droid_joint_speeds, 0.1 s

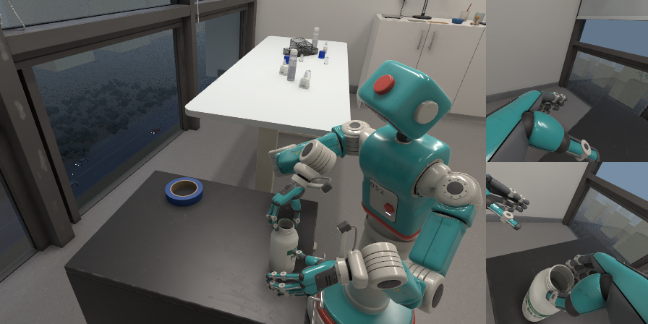R joints 92 17 -53 107 40 -104 91, 448 6 125, 13 40 -91, 95 -33 0, 29, tips 11 12 82, 14 52 83, 2 51 83, -8 44 80, -18 46 72. L joints 62 17 -3 96 48 -69 60, 526 102 147, 31 -89 -35, -95 -33 0, 63, tips 10 8 81, 14 -69 82, 3 -70 83, -8 -70 80, -19 -69 68. Torso joints 34. Camera 784 378 591, -43 -73 -53, -87 49 4

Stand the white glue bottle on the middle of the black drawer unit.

[0.00, 0.00, 0.00, 0.00, 0.00, 0.00, 0.00, 0.77, 0.000, 0.000, 0.000, 0.000, 0.000, 0.000, 0.000, 0.000, 0.000, 0.000, 0.000, 0.000, 0.000, 0.000, 0.000, 0.00, 0.00, 0.00, 0.00, 0.00, 0.00, 0.00, 0.00, 0.000, 0.000, 0.000, 0.000, 0.000, 0.000, 0.000, 0.000, 0.000, 0.000, 0.000, 0.000, 0.000, 0.000, 0.000, 0.000]
